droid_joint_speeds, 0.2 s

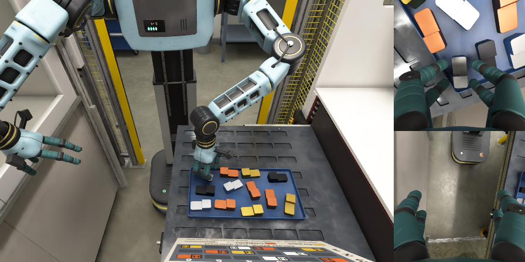R joints 109 -11 136 72 52 80 45, 490 -325 235, -27 22 -94, -2 97 23, 112, tips 19 -66 131, 19 66 131, -19 66 131, -19 -66 131. L joints 69 28 -103 91 -114 71 38, 440 104 70, 3 6 -100, 85 -53 0, 33, tips 19 25 131, 19 -25 131, -19 -25 131, -19 24 131. Torso joints 812. Base. Camera 910 37 721, -71 5 -70, 8 100 -1

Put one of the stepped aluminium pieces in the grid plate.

[0.00, 0.00, 0.00, -0.01, 0.00, 0.00, 0.00, 0.00, 0.000, 0.000, 0.000, 0.000, 0.000, 0.000, 0.000, 0.000, 0.000, 0.000, 0.000, 0.000, -0.03, -0.07, 0.00, -0.11, 0.00, -0.03, -0.03, 0.68, 0.000, 0.000, 0.000, 0.000, 0.000, 0.000, 0.000, 0.000, 0.000, 0.000, 0.000, 0.000, 0.000, 0.000, 0.000, 0.00]
